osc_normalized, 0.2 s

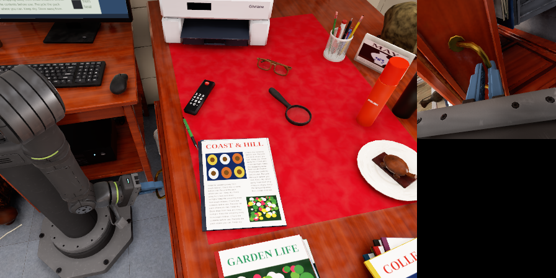R 436 -206 21, 90 20 -39, -40 0 -92, 8. Camera 508 -690 838, 12 61 -78, 98 -20 -1

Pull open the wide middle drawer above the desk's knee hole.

[-0.261, -0.001, 0.000, 0.000, 0.000, 0.000, 1.00]
